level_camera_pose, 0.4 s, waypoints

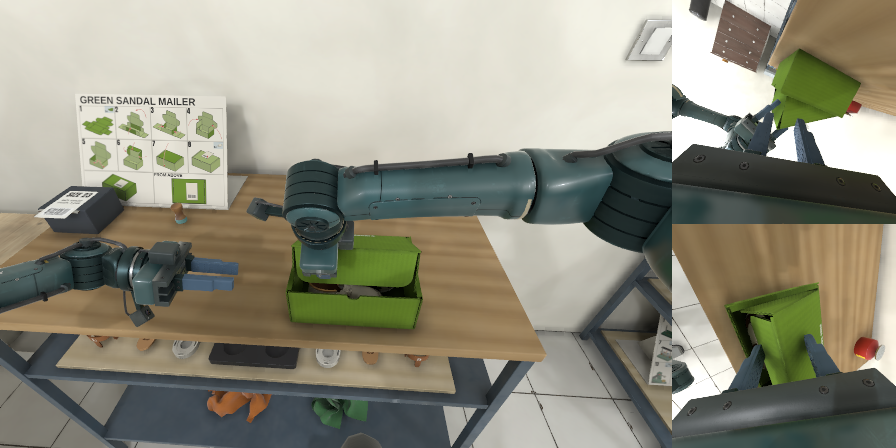R -17 358 378, 3 87 49, 5 -49 87, 56. L -177 377 349, 98 18 6, -9 17 98, 30. Base. Head 4 38. Camera 497, 0 61 79, 100 0 0
R496589345503587549505451587056 L456594337598518506491517598030 B500500500 E500500

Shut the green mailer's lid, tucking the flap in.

R496592342502593537505463593066 L439594338598504521479538590030 E499500
